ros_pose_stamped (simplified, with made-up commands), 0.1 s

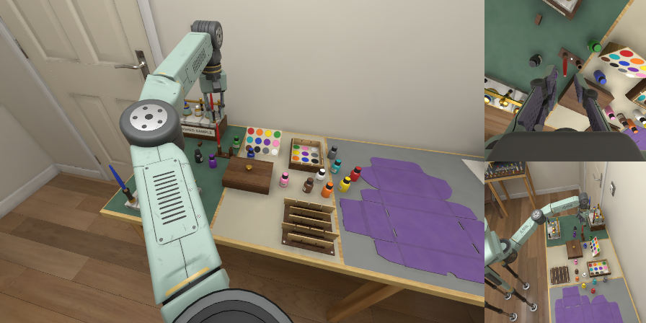R 882 14 194, -1 0 -100, 18 -98 0, 28. Base. Camera 239 -9 546, 73 -8 -68, -11 -99 0
pose: {position: {x: 0.8823, y: 0.0144, z: 0.1937}, orientation: {x: -0.996, y: -0.090, z: 0.003, w: 0.001}}
gripper: {position: 0.0280}
base: {forward: 0.0000, left: 0.0000, turn_left: 0.000}

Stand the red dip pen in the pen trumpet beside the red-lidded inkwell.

pose: {position: {x: 0.8824, y: 0.0154, z: 0.1877}, orientation: {x: -0.996, y: -0.091, z: 0.001, w: -0.001}}
base: {forward: 0.0001, left: -0.0001, turn_left: 0.000}
